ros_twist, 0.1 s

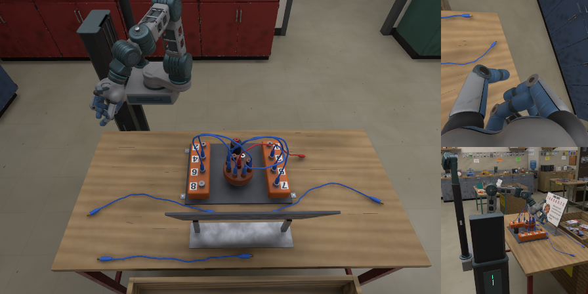R -46 -470 320, -49 -41 -76, -56 83 -8, 30, tips 0 -27 157, -15 0 130, 0 22 157, 23 0 97. Base. Camera 399 -1142 990, 0 62 -78, 100 0 0

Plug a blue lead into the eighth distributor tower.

twist: {linear: {x: -0.031, y: -0.127, z: -0.150}, angular: {x: 0.00, y: 0.00, z: 0.00}}
gripper: {position: 0.030}
thumb: {thumb_x: 0.000, thumb_y: 0.000, thumb_z: 0.000}
index: {index_x: 0.000, index_y: 0.000, index_z: 0.000}
middle: {middle_x: 0.000, middle_y: 0.000, middle_z: 0.000}
ring: {ring_x: 0.000, ring_y: 0.000, ring_z: 0.000}
cmd_vel: {linear: {x: 0.000, y: 0.000}, angular: {z: 0.00}}
